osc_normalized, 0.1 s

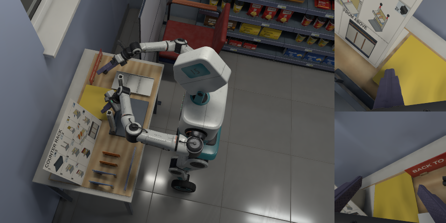R 674 -205 203, 70 44 -57, -14 -70 -70, 128. L 621 20 91, 51 20 -83, 70 -66 27, 0. Base. Camera 176 748 1792, 3 -43 -90, -98 -20 7

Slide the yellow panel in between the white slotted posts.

[0.060, 0.052, -0.113, 0.095, -0.062, 0.005, -1.00, 0.012, 0.005, -0.061, 0.000, 0.000, 0.000, 1.00, 0.000, 0.000, 0.000]
